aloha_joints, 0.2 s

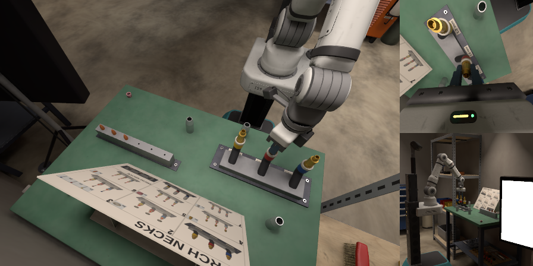R joints -7 18 122 1 40 123, 484 55 150, -1 1 -100, -90 44 1, 20. Torso joints 515. Base. Camera 795 -57 609, -50 -19 -84, -38 93 1
[-0.125, 0.321, 2.125, 0.011, 0.700, 2.144, 0.18, 0.515, 0.000, 0.000, 0.000]

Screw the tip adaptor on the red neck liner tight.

[-0.125, 0.321, 2.119, 0.005, 0.709, 2.655, 0.00, 0.515, 0.000, 0.000, 0.000]
